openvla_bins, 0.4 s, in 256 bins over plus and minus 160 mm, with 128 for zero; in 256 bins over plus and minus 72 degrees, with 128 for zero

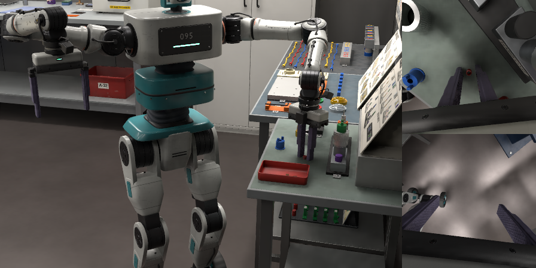R -398 -72 1612, 1 93 37, -89 17 -42, 128. L 348 69 1867, 1 93 37, 65 28 -70, 28. Base. Camera 771, -1 -93 -37

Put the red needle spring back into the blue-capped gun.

128 128 128 128 128 128 255 128 128 128 128 128 128 0 128 128 128
